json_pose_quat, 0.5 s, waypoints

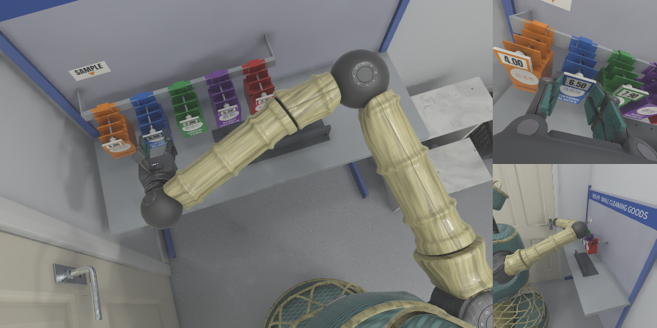R 727 228 215, 87 -14 -47, -15 -99 1, 49. Camera 257 143 1115, 33 -10 -94, -43 -90 -5
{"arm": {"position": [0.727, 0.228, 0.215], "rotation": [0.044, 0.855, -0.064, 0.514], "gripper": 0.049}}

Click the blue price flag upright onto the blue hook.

{"arm": {"position": [0.736, 0.226, 0.215], "rotation": [0.041, 0.854, -0.062, 0.515], "gripper": 0.039}}
